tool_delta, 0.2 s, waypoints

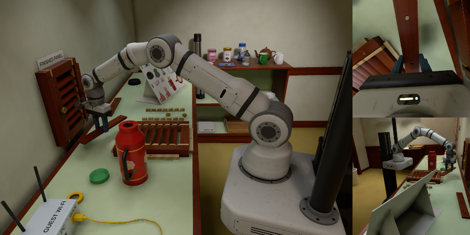R -352 516 954, 0 100 0, -87 0 50, 41. Base. Camera 1401, -1 44 90, 100 3 0

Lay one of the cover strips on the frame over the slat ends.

R485471496500500519490 B500500500
